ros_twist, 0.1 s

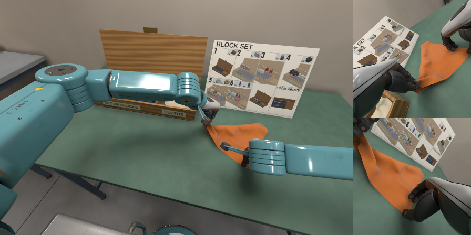R 422 -185 16, 0 0 -100, 86 -51 0, 31, tips 15 24 124, 21 70 125, 4 69 125. L 518 -25 75, 0 0 -100, -76 65 0, 0, tips 12 -49 123, 21 -43 123, 2 -53 127. Base. Head 12 48. Camera 149 17 492, 66 14 -74, 21 -98 0

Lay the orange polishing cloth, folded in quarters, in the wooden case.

right_twist: {linear: {x: 0.001, y: 0.000, z: -0.016}, angular: {x: 0.00, y: 0.00, z: 0.00}}
right_gripper: {position: 0.031}
right_thumb: {thumb_x: 0.000, thumb_y: 0.000, thumb_z: 0.000}
right_index: {index_x: 0.000, index_y: 0.000, index_z: 0.000}
right_middle: {middle_x: 0.000, middle_y: 0.000, middle_z: 0.000}
left_twist: {linear: {x: 0.000, y: 0.000, z: 0.000}, angular: {x: 0.00, y: 0.00, z: 0.00}}
left_gripper: {position: 0.000}
left_thumb: {thumb_x: 0.000, thumb_y: 0.000, thumb_z: 0.000}
left_index: {index_x: 0.000, index_y: 0.000, index_z: 0.000}
left_middle: {middle_x: 0.000, middle_y: 0.000, middle_z: 0.000}
cmd_vel: {linear: {x: 0.000, y: 0.000}, angular: {z: 0.00}}
head: {pan: 0.00, tilt: 0.00}
